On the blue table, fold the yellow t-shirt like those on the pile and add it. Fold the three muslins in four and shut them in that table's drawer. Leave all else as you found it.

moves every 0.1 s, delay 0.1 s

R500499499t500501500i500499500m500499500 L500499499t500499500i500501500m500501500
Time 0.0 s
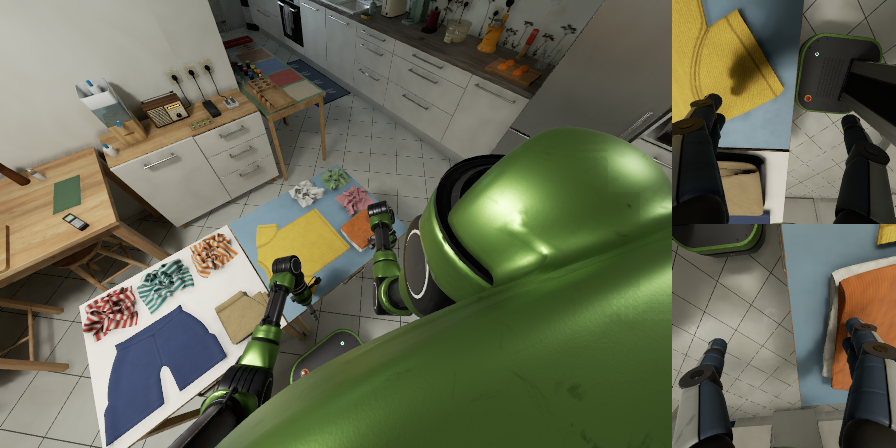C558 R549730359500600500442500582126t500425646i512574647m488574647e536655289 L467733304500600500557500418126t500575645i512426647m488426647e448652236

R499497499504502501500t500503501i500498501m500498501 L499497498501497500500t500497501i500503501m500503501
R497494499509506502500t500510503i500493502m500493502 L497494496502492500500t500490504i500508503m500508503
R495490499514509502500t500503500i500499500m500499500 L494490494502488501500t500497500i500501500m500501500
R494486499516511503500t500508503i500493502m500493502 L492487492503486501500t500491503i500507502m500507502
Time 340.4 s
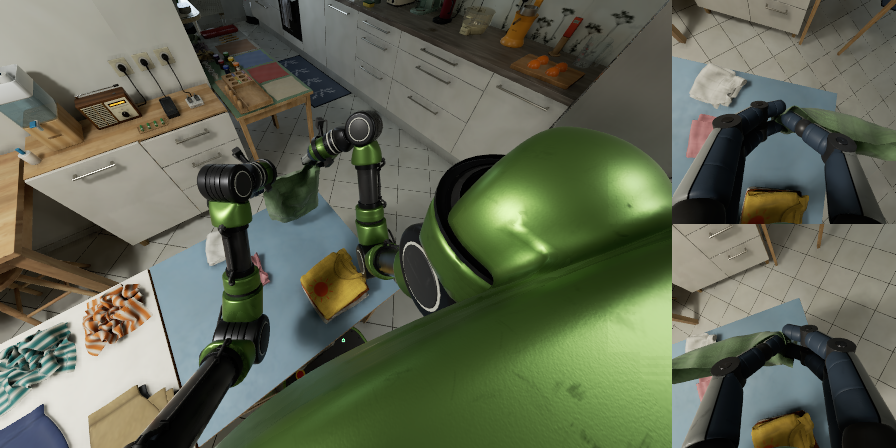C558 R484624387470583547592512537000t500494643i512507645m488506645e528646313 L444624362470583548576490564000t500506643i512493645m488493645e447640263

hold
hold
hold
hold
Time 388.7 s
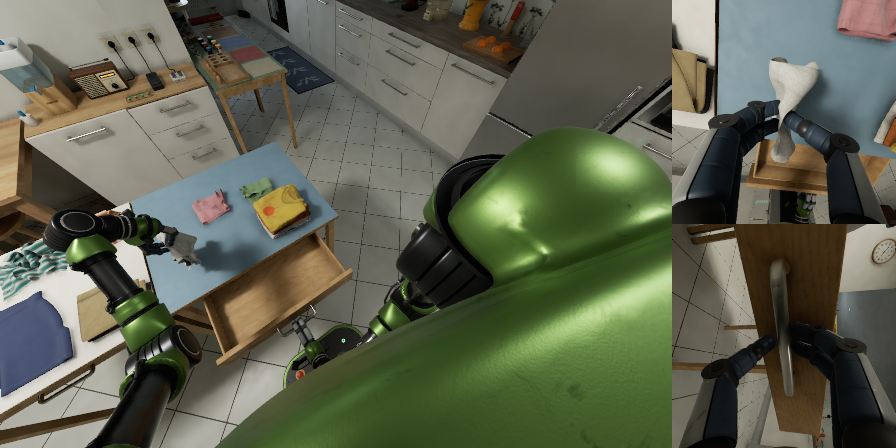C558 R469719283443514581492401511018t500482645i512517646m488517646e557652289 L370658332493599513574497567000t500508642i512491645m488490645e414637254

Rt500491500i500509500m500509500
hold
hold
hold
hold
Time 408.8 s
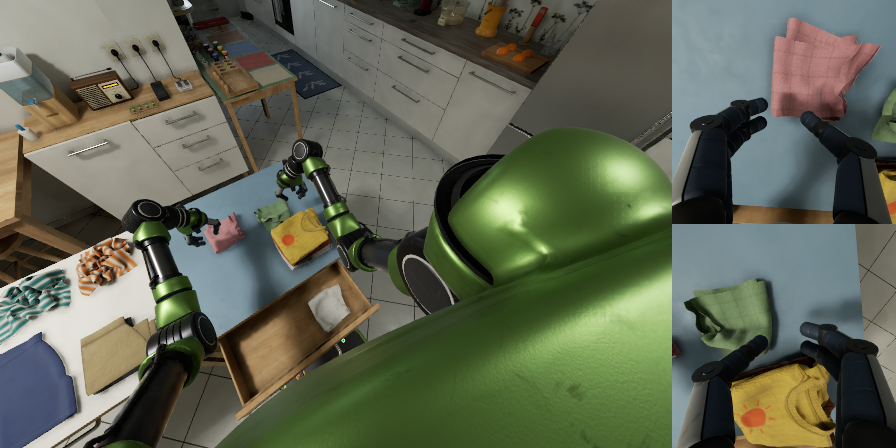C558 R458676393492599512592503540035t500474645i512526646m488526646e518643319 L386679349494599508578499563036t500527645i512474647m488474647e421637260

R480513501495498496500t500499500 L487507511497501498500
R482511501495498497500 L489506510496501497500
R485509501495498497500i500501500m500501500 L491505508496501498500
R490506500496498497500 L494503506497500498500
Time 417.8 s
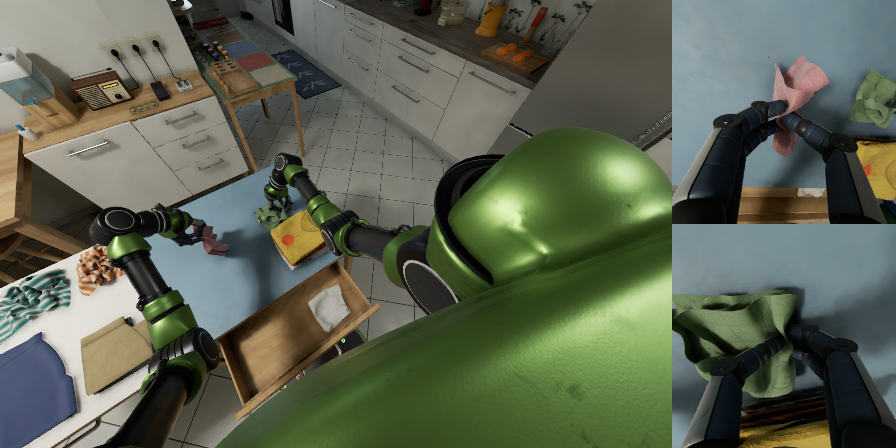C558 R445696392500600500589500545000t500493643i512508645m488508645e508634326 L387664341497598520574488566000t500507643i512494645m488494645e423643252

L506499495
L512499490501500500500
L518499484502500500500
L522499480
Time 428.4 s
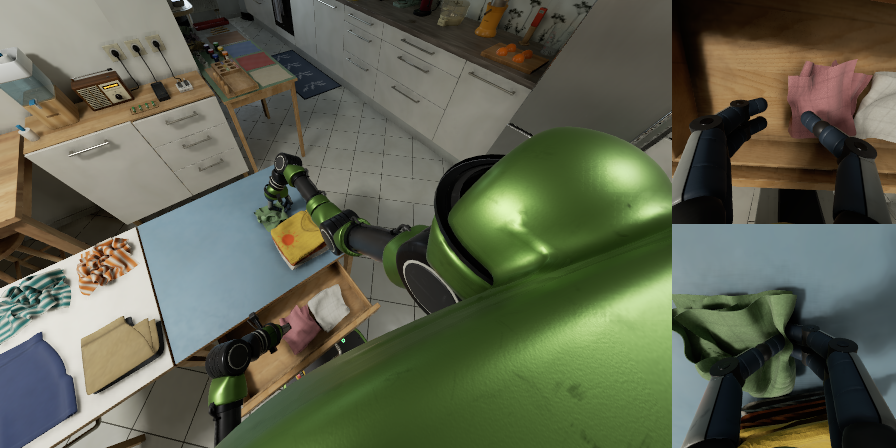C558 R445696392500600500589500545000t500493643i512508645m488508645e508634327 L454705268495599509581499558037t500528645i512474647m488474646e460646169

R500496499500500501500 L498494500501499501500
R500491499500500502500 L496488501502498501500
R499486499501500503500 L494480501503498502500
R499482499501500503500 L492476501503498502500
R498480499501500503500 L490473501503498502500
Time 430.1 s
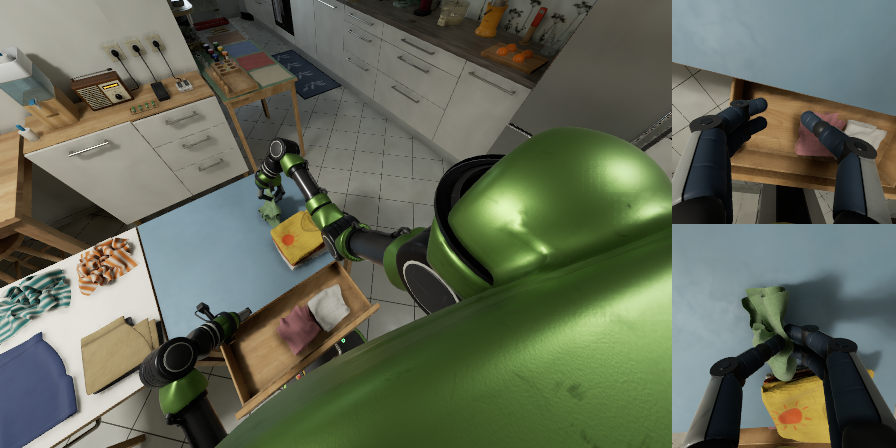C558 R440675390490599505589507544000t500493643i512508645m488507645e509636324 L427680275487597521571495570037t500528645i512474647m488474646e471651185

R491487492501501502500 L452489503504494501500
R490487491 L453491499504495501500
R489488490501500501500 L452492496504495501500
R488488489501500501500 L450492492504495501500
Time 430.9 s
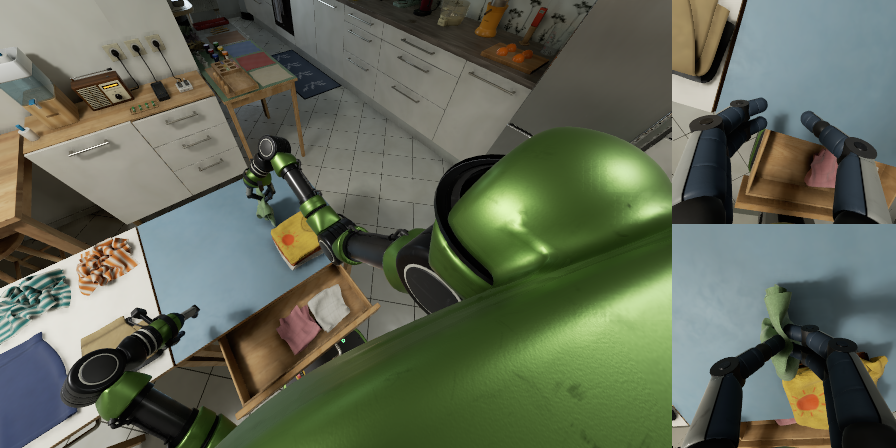C558 R433667384486599507590509543000t500493643i512508645m488507645e507637321 L394674274483594528563488577037t500528645i512474647m488474646e462656206

R489491488501500501500 L447494485504495501500
R490492489501500501500 L450495485504495501500
R491493490501500501500 L455496486504495501500
R493494492501500502500 L463496488504495501500
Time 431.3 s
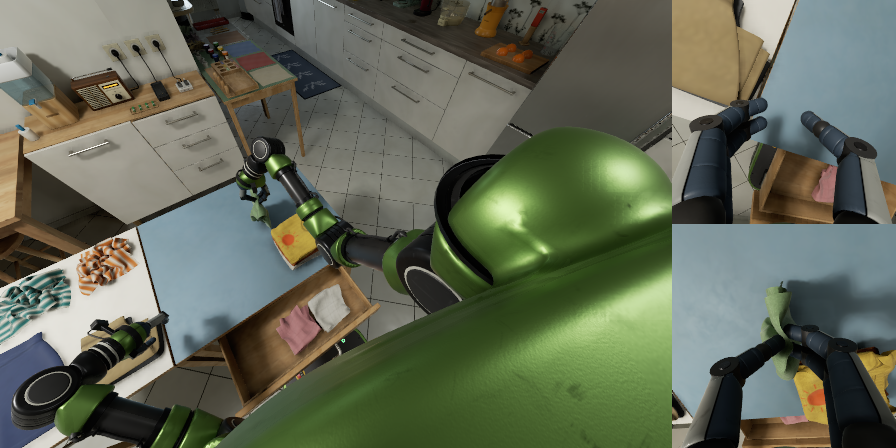C558 R429664380485599508590510543000t500493643i512508645m488507645e505637319 L376672270480593532559485580037t500528645i512474647m488474646e451657211

R494495493 L471496491504495501500
L483497494
L492498497502498501500
hold
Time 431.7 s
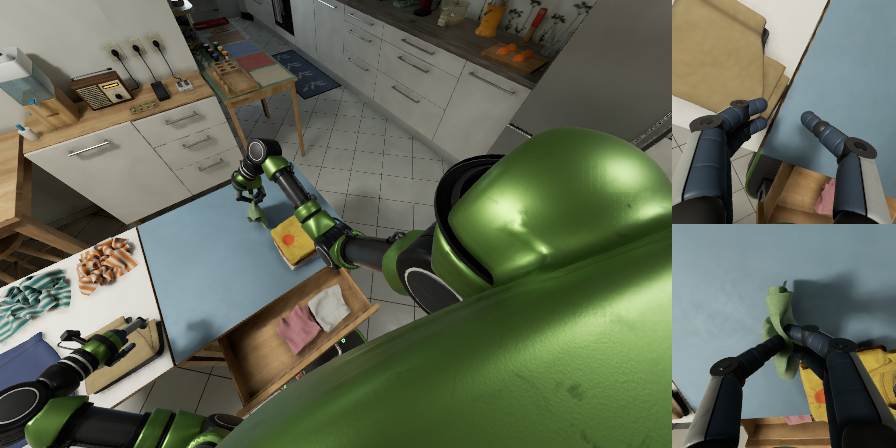C558 R427663378484598509589511543000t500493643i512508645m488507645e505638318 L365671267478591535555481582037t500528645i512474647m488474646e445656213

hold
hold
hold
R501499499501501500500
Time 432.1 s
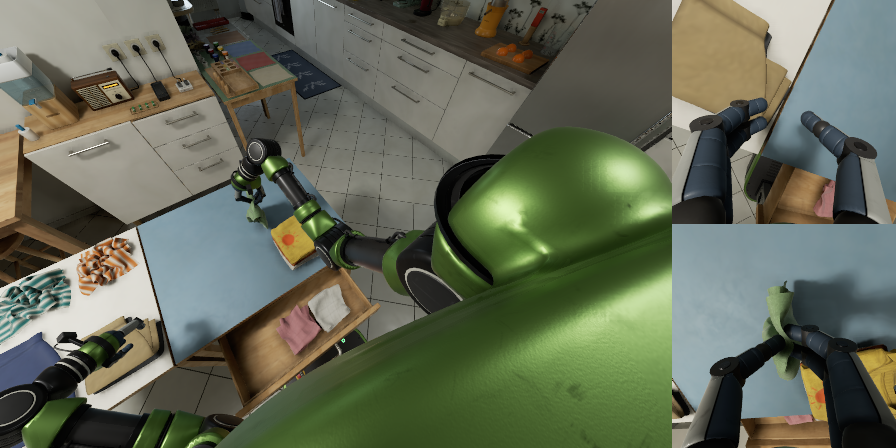C558 R426663378484598509589511543000t500493643i512508645m488507645e505638318 L364671266477591536554481582037t500528645i512474647m488474646e445656213

R502499500
hold
R502499500500500500500
hold
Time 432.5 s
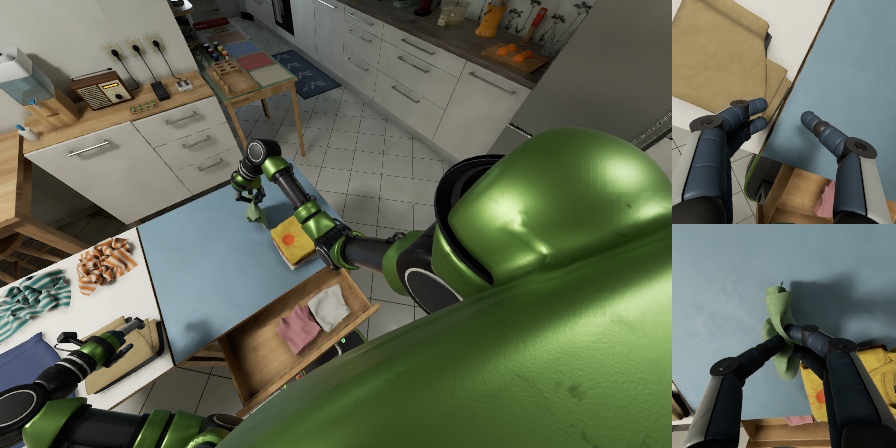C558 R427663378484598510590511543000t500493643i512508645m488507645e505638318 L364671266477591536554481582037t500528645i512474647m488474646e445656213

hold
R498499491 L500499497501499500500
R495498481500499501500 L497498495501498500500
R491498470 L494497492502497500500
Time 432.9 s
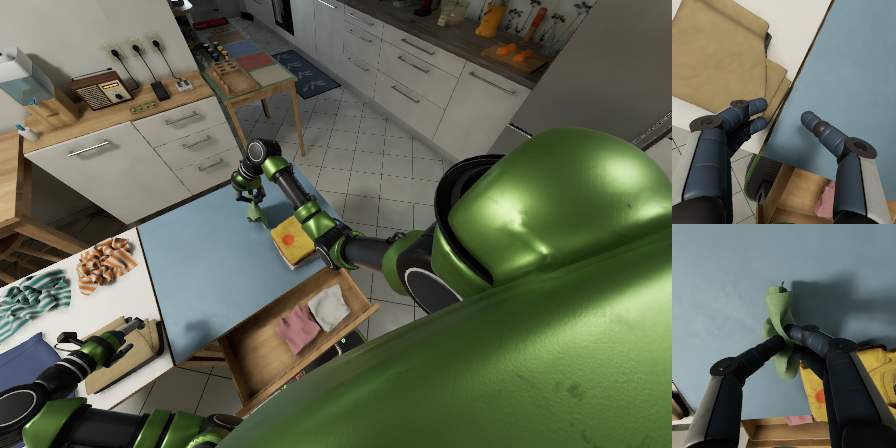C558 R426663378484598509590511543000t500493643i512508645m488507645e505638318 L364671266477590536554481582037t500528645i512474647m488474646e445656213

R489498463500498501500 L492496490503497500500
R486498456 L490495488503497500500
R486498452 L489494486503497500500
R485498449501499501500 L487494485502497500500
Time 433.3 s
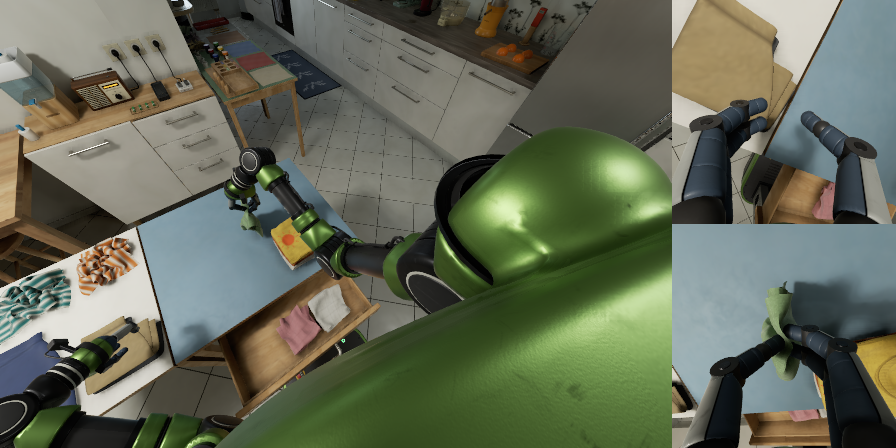C558 R423662367483598509589511544000t500493643i512508645m488507645e505641312 L361670263476590538551478583037t500528645i512474647m488474646e444656213

R486498448 L486494485502497500500
R488498449501498501500 L486494485503497500500
R490498450500498501500 L486493484503497500500
R493499451 L486493483503497500500
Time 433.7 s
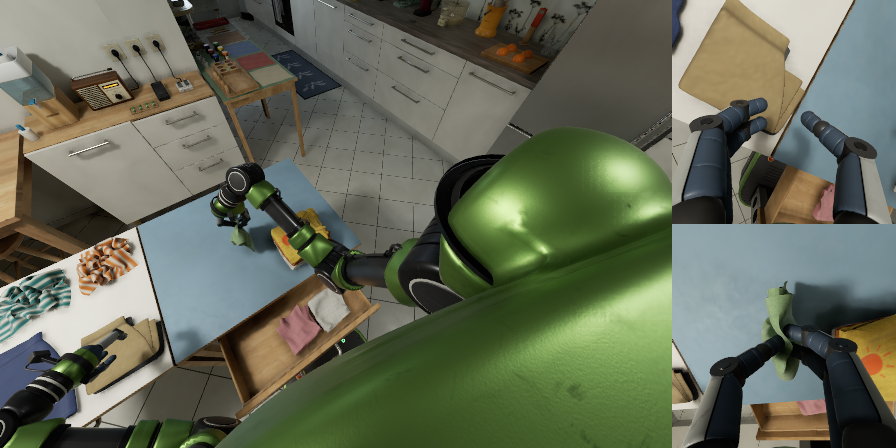C558 R418662350482598510588511545000t500493643i512508645m488507645e506645304 L357668259475588539548476584037t500528645i512474647m488474646e441656213

R495499452499498501500 L486493484502497500500
R498500453 L486494484502497500500
R500499453499498501500 L487494485502497500500
R502500452 L487494485503497500500
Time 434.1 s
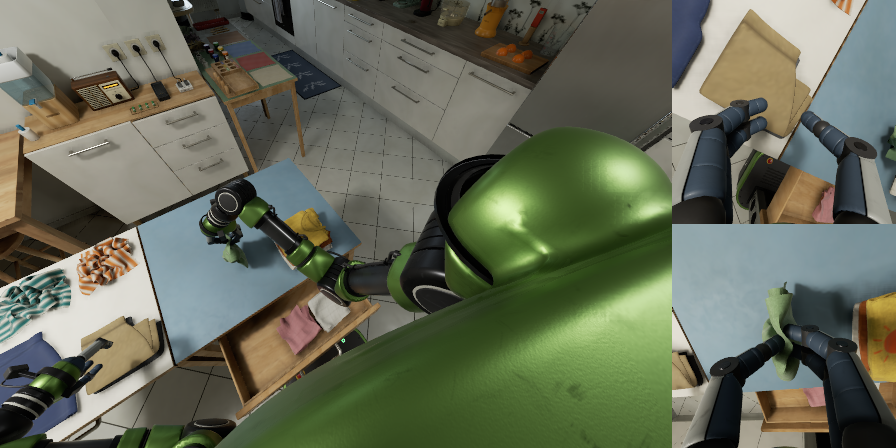C558 R415662334481598510587512547000t500493643i512508645m488507645e508648297 L352666254474587541545473585037t500528645i512474647m488474646e438656212

R503499451500498501500 L488494486503497500500
R504500451500498500500 L490494487503497500500
R504500451500498501500 L491495489502497500500
R505500451499498501500 L492496491502497500500
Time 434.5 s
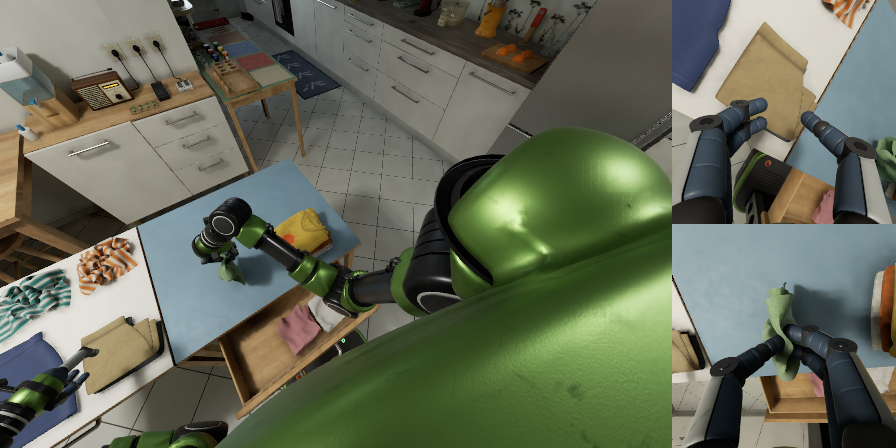C558 R416662318480598509586513549000t500493643i512508645m488507645e511651290 L347665249473586543542470585037t500528645i512474647m488474646e435655211

R505501451499498501500 L494496493502497500500
R505500452499498500500 L497497495
R504501452499498500500
R503501452499498501500
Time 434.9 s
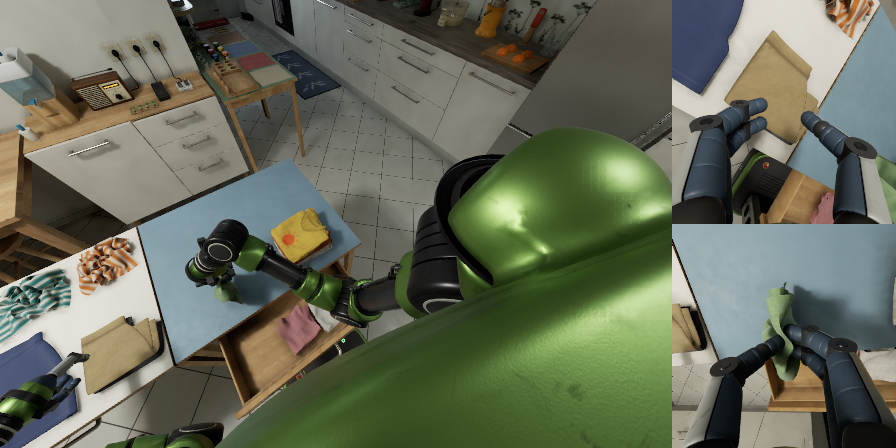C558 R417662302480598508585514551000t500493643i512508645m488507645e515653284 L345664247472585544540468586037t500528645i512474647m488474646e433655211

R503501453499498501500
R502501453499498501500
R501501452499497501500
R500502451499497501500
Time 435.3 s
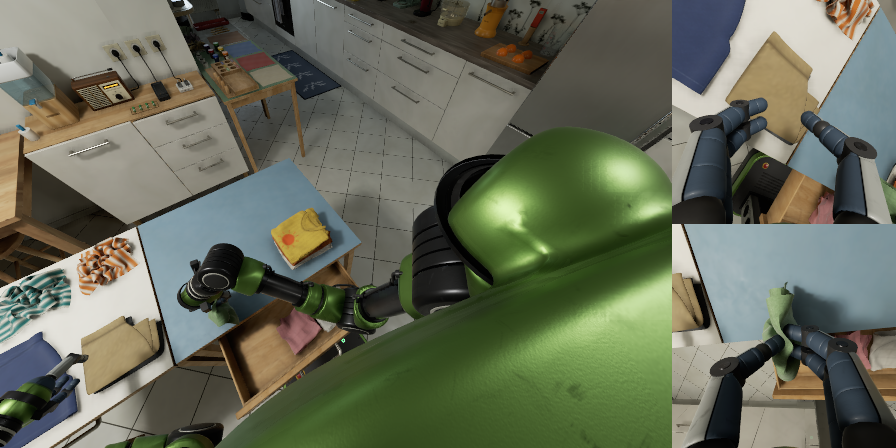C558 R417663287479597507584514552000t500493643i512508645m488507645e518654280 L344664246472585544539468586037t500528645i512474647m488474646e433655211

R499503450498497502500
R498503450498497502500
R498504451498497502500
R498505454498497501500
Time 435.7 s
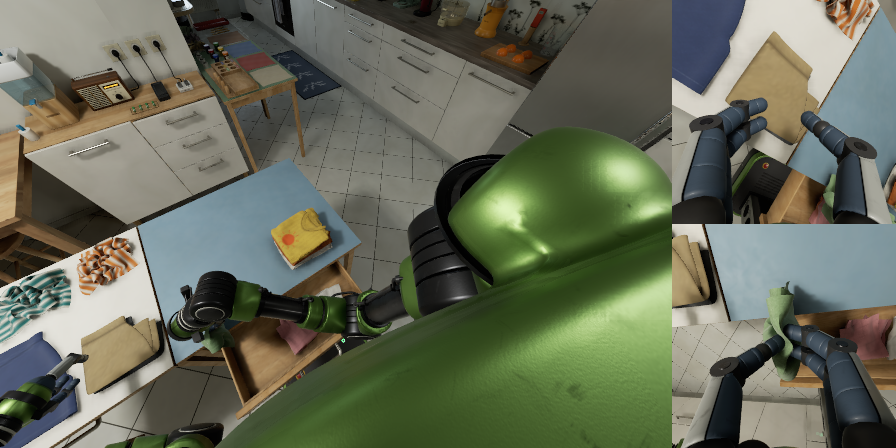C558 R417664270477597505582516555000t500493643i512508645m488507645e520654276 L344664246472585544539468586037t500528645i512474647m488474646e433655211

R498506457498497502500
R498507463498497502500
R499508468498497502500
R500511474497498502500
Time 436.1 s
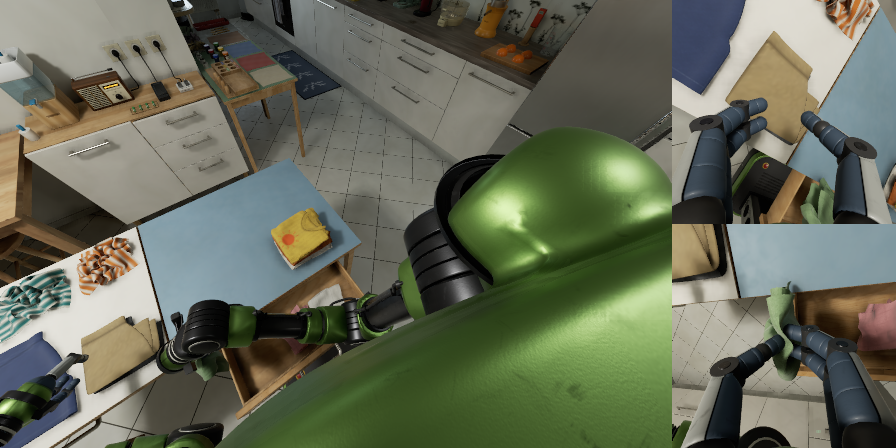C558 R415666256476597503580519557000t500493643i512508645m488507645e519654273 L344664247472585545540468586037t500528645i512474647m488474646e432655211

R500515479497498503500
R501521482497498503500
R501526484497498503500
R501528486497499503500
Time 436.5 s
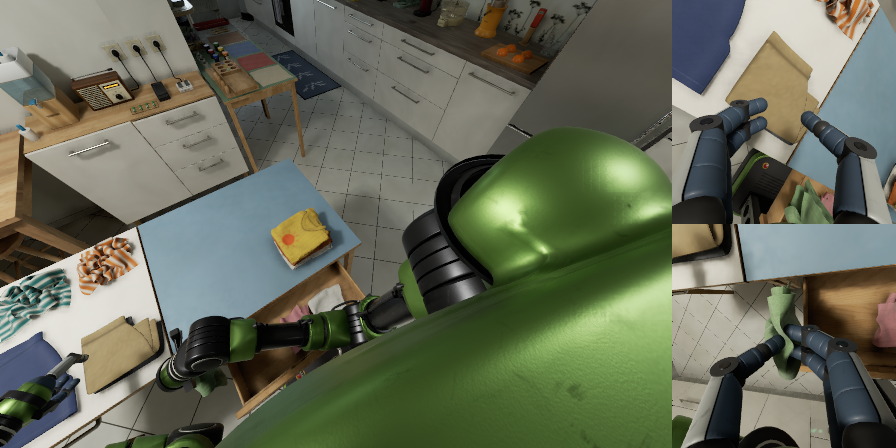C558 R414670248473596499578522558000t500493643i512508645m488507645e522655272 L344664247472585545540468586037t500528645i512474647m488474646e432655211

R501529488496499504500
R501526490496499504500
R501521492497498504500
R501513495
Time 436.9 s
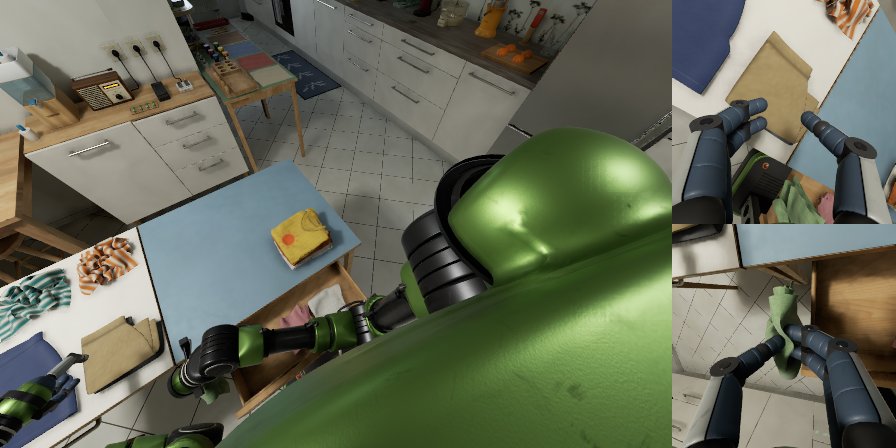C558 R414680244470595495577527558000t500493643i512508645m488507645e526656273 L344664247472585545540468586037t500528645i512474647m488474646e432655211

hold
hold
hold
hold
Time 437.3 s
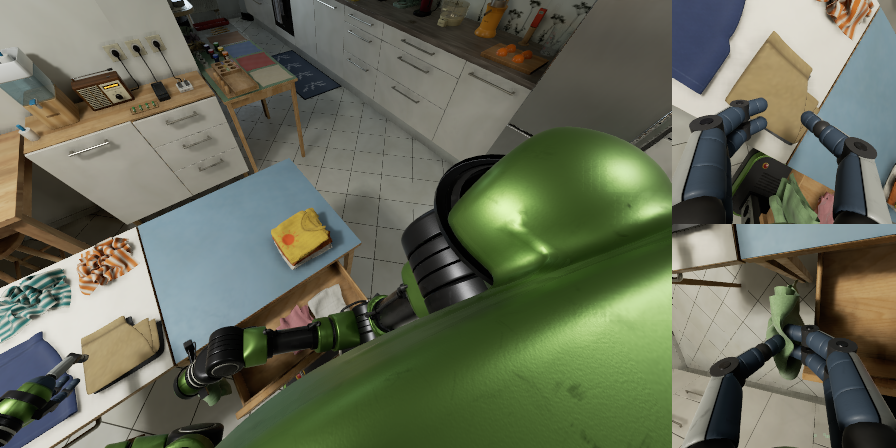C558 R414683242468594493575530559000t500493643i512508645m488507645e528656273 L344664247472585544539468586037t500528645i512474647m488474646e433655211

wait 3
R503504500499500501500
R504510501498500502500
R505516502498500503500
R505519502498500503500
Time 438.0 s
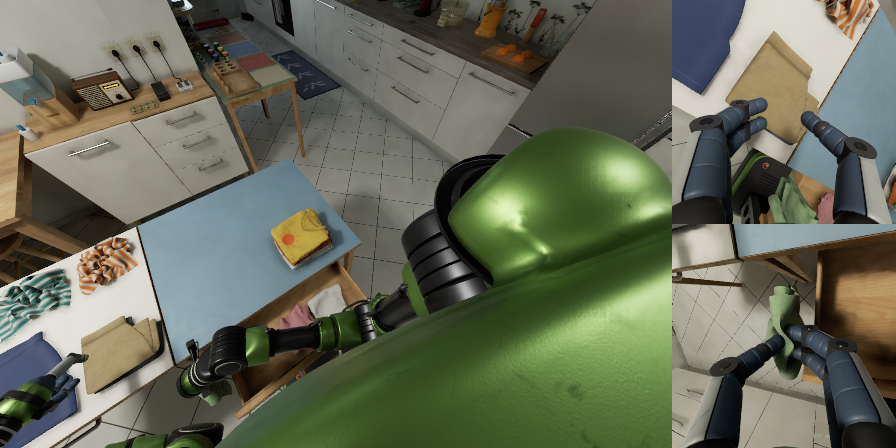C558 R414685243467594492575531559000t500493643i512508645m488507645e529656273 L344664247472585545540468586037t500528645i512474647m488474646e432655211

R506519502498500504500
R507518503498500504500
R509516504498499503500
R511512506498499503500
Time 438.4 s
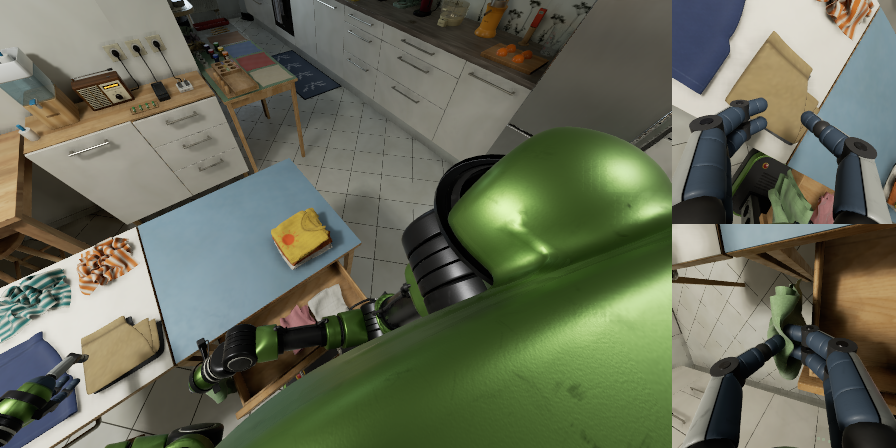C558 R417692243463592490573535558000t500493643i512508645m488507645e534656275 L344664247472585544539468586037t500528645i512474647m488474646e433655211

R516510509
R519508511498500502500
R523507513499500502500
R524507514499500502500
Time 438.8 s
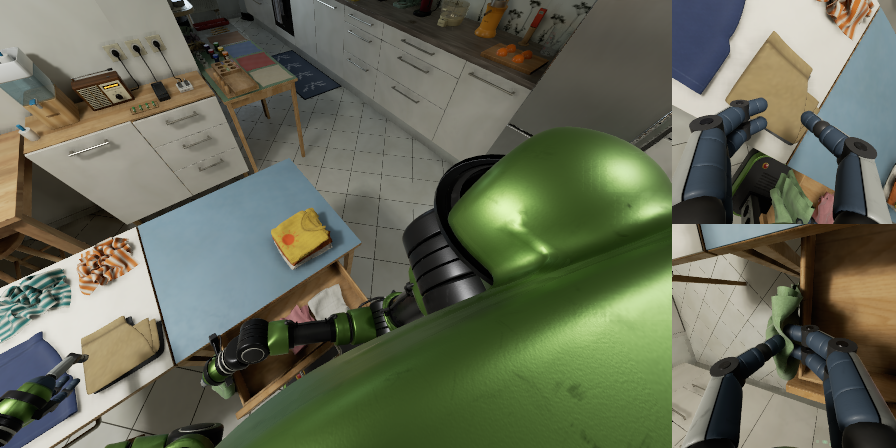C558 R421695246461591488572538558000t500493643i512508645m488507645e540657276 L344664247472585544539468586037t500528645i512474647m488474646e433655211

R524507513499500502500
R523508513
R522509513
R521510512
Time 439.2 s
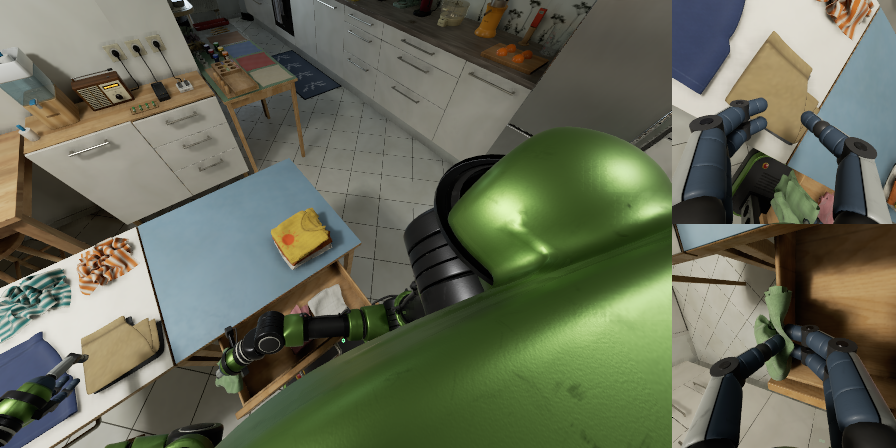C558 R428698251459590487571540558000t500493643i512508645m488507645e549656277 L344664247472585544539468586037t500528645i512474647m488474646e433655211

R520512512500500499500
R519513512
R519515512500500498500
R518515511
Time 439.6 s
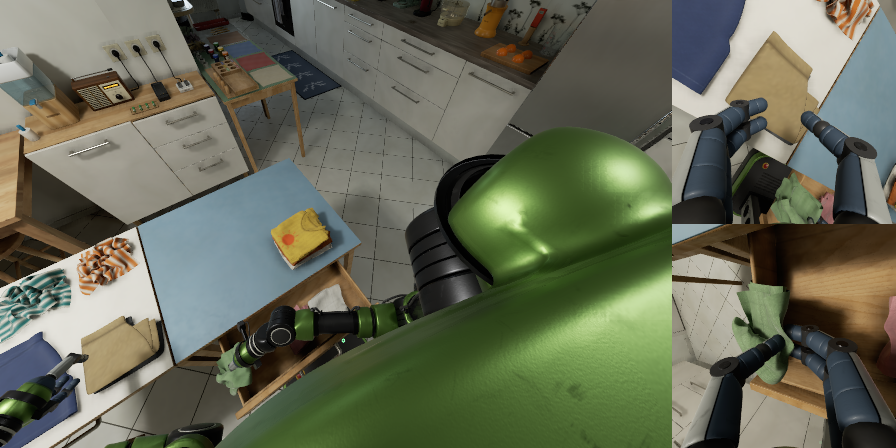C558 R434702255460591486571540558000t500493643i512508645m488507645e555656277 L344664247472585544539468586037t500528645i512474647m488474646e433655211

R517516510500500498500
R515515510501500498500
R514516509501500497500
R513517508502501496500
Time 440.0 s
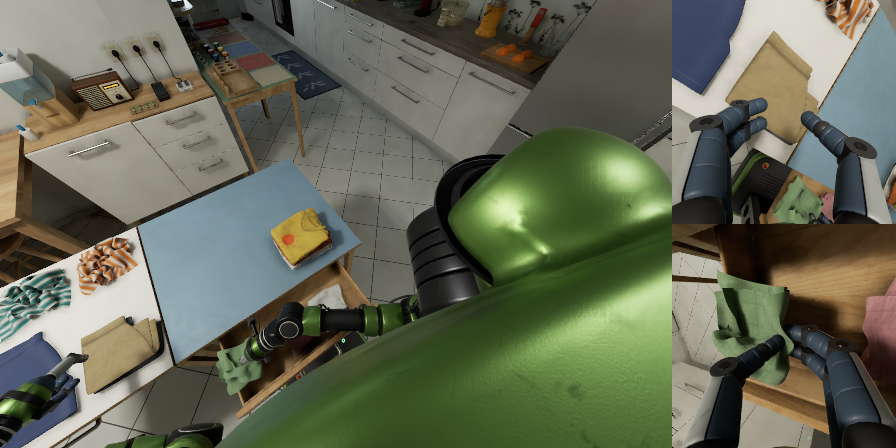C558 R440707258462592487572538558000t500493643i512508645m488507645e559655276 L344664247472585544539468586037t500528645i512474647m488474646e433655211

R512518507503501495500
R512519507503501494500
R511519507503501494500
R510519507503501494500
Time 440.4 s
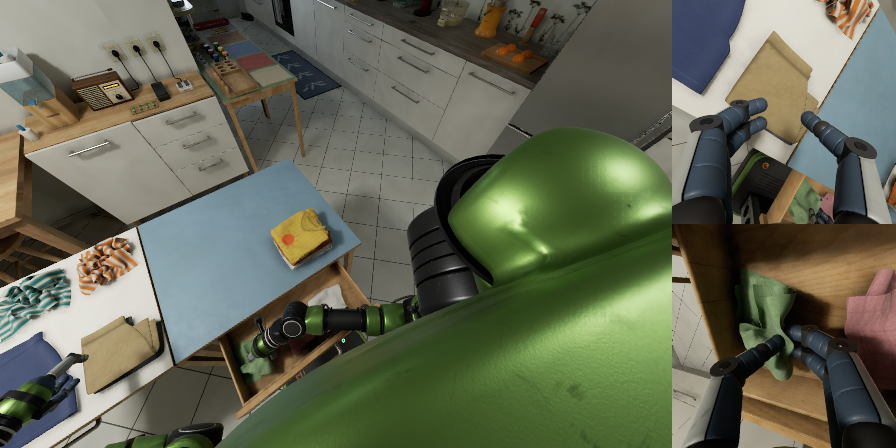C558 R444713261468594489575532558000t500493643i512508645m488507645e561655276 L344664247472585544539468586037t500528645i512474647m488474646e433655211

R509518506503501494500
R509517505503500494500
R507513504503500494500
R506511503503501494500
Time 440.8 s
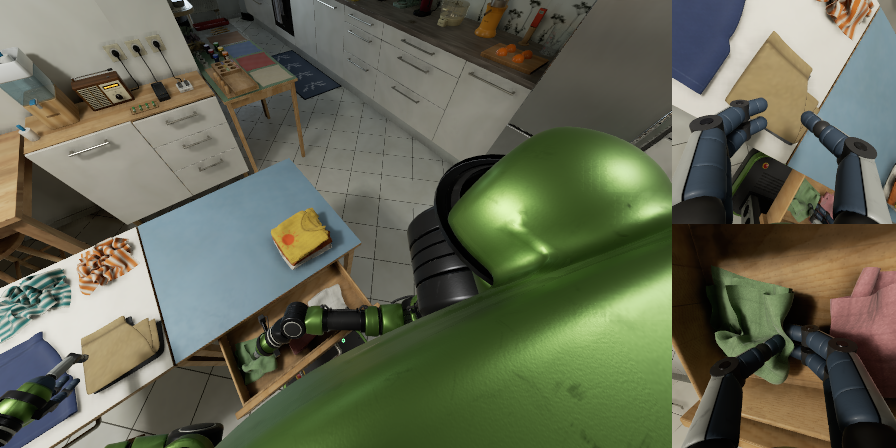C558 R446719263473596492577526558000t500493643i512508645m488507645e560655275 L344664247472585544539468586037t500528645i512474647m488474646e433655211

hold
R502503501
hold
hold
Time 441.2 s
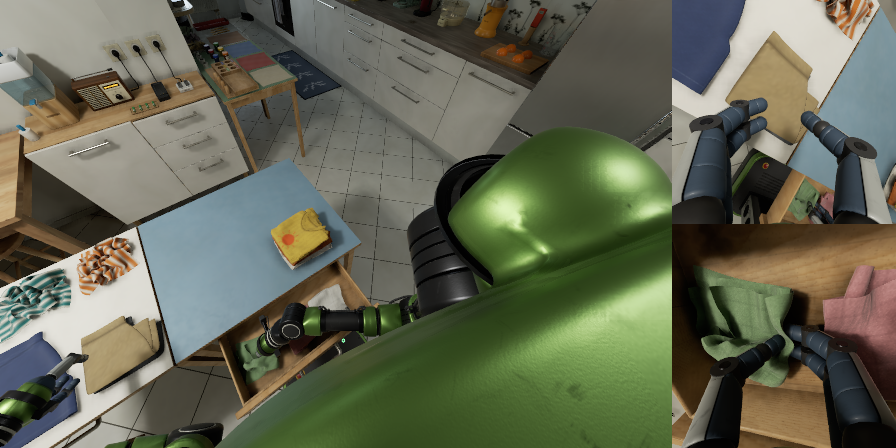C558 R447722264478597495579520558000t500493643i512508645m488507645e559655276 L344664247472585544539468586037t500528645i512474647m488474646e433655211

hold
R502501500502500497500
R503502500505500493500t500503499i500497499m500497499
R503502500507501489500t500494501i500505500m500505500
R503501501509501487500t500491502i500507501m500508501
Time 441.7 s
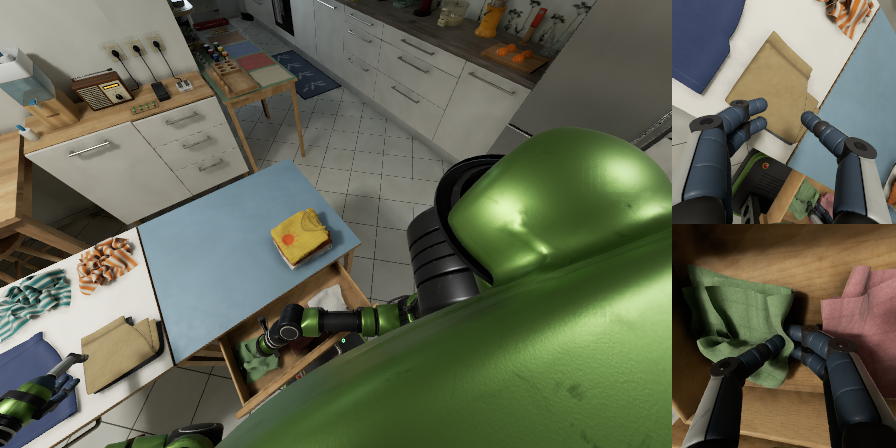C558 R448722264483598498579515559000t500493643i512508645m488508645e557655276 L344664247472585544539468586037t500528645i512474647m488474646e433655211

R504500502510501486500t500485503i500513502m500514502
R504499502511502486500t500492502i500507501m500507501
R505497502511502485500t500492501i500508501m500508501
R504495502510502486500
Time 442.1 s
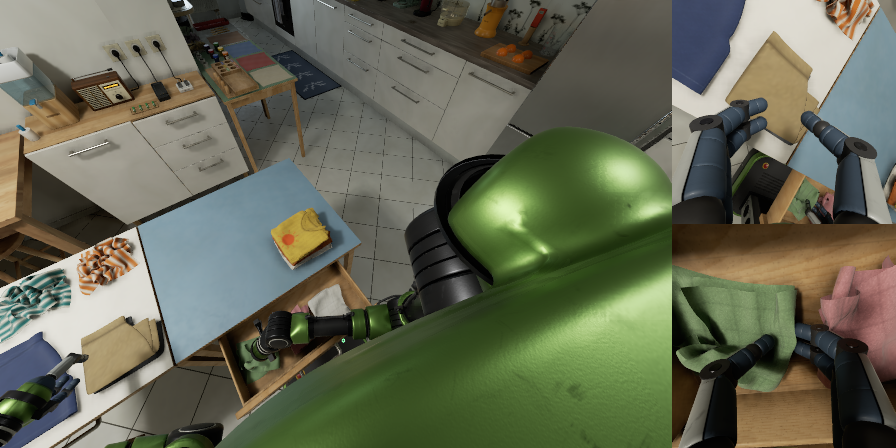C558 R449723265498600509581496558021t500480645i512518646m488518647e551656277 L344664247472585544539468586037t500528645i512474647m488474646e433655211

R503496502507501490500m500504500
R502497501
R502499500502500498500
hold
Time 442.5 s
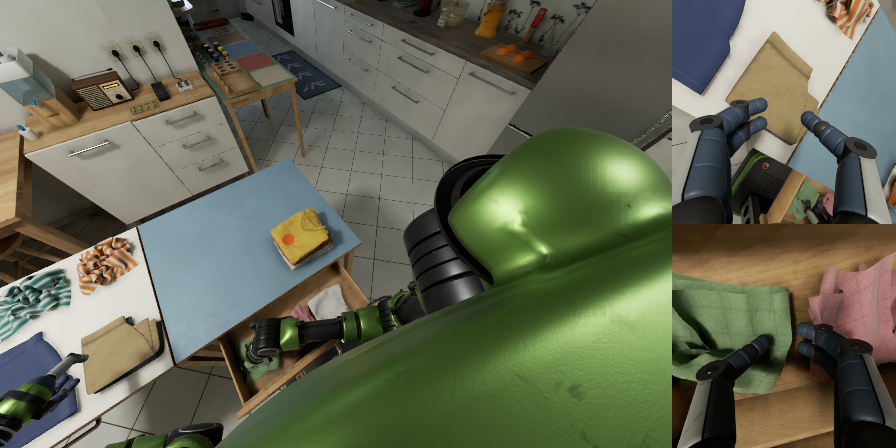C558 R450722266509598517581483556028t500477646i512522647m488522647e545657276 L344664247472585544539468586037t500528645i512474647m488474646e433655211

hold
hold
R500496499499500501500
R499491499499500502500m500499500
R499486499498500502500
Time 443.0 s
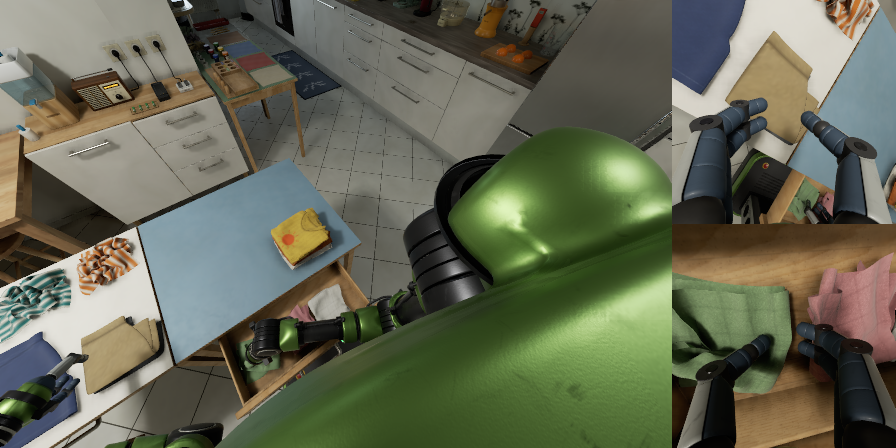C558 R450721266510598517581482556029t500477646i512522647m488523647e545657276 L344664247472585544539468586037t500528645i512474647m488474646e433655211

R500483499498500503500
R500480499498500503500
R501478500499499504500
R501475500499499504500
